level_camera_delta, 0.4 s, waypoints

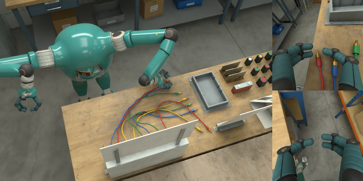R -570 1291 612, -13 82 -56, -98 -18 -5, 18, tips 0 -18 129, 12 17 131, -12 17 130. L 222 1464 925, 72 57 40, 39 15 -91, 22, tips 0 20 130, 12 -19 131, -12 -19 131. Base. Camera 2390, 0 87 50, 100 0 0

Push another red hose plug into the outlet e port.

R500500499500499500501t500500500i500500500m500500500 L481512487499500500501t500500500i500499500m500499500 B499500500
